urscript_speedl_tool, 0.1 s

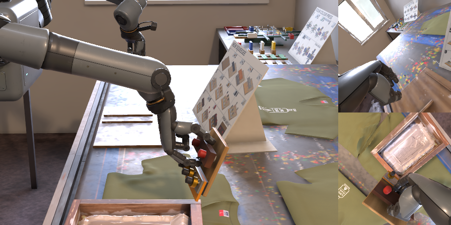R 78 482 1178, 89 44 14, -43 90 -8, 30, tips 17 23 123, 26 69 124, 6 70 125, -14 43 56. L -111 465 1944, -1 100 0, -12 0 -99, 21, tips 17 -28 124, 25 -65 125, 6 -65 125, -13 -40 67. Base. Camera 657, 0 32 95, 100 0 0

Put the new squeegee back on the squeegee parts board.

speedl(in_tool([0.000, 0.000, 0.000, 0.00, 0.00, 0.00]), a=5) # right
rq_move(216) # right
set_thumb([0.000, 0.000, 0.000]) # right
set_index([0.000, 0.000, 0.000]) # right
set_middle([0.000, 0.000, 0.000]) # right
set_ring([0.000, 0.000, 0.000]) # right
speedl(in_tool([0.000, 0.000, 0.000, 0.00, 0.00, 0.00]), a=5) # left
rq_move(199) # left
set_thumb([0.000, 0.000, 0.000]) # left
set_index([0.000, 0.000, 0.000]) # left
set_middle([0.000, 0.000, 0.000]) # left
set_ring([0.000, 0.000, 0.000]) # left
set_base([0.000, 0.000, 0.00])
